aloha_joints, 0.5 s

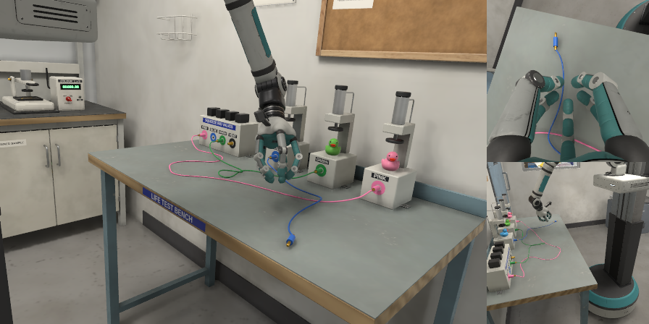R joints 22 72 78 -44 55 -34, 497 -326 100, -42 -44 -79, 54 58 -61, 31, tips 0 -23 146, 21 -7 146, 14 19 147, -13 19 147, -22 -7 146. Torso joints 895. Base. Camera -229 -748 358, 78 57 -27, 60 -79 7
[0.378, 1.262, 1.362, -0.764, 0.959, -0.599, 0.19, 0.000, -0.023, 0.146, 0.021, -0.007, 0.146, 0.014, 0.019, 0.147, -0.013, 0.019, 0.147, -0.022, -0.007, 0.146, 0.895, 0.000, 0.000, 0.000]

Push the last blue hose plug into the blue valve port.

[0.605, 1.441, 1.041, -0.576, 1.138, -0.591, 0.19, 0.000, -0.023, 0.146, 0.021, -0.007, 0.146, 0.014, 0.019, 0.147, -0.013, 0.019, 0.147, -0.022, -0.006, 0.146, 0.895, 0.000, 0.000, 0.000]
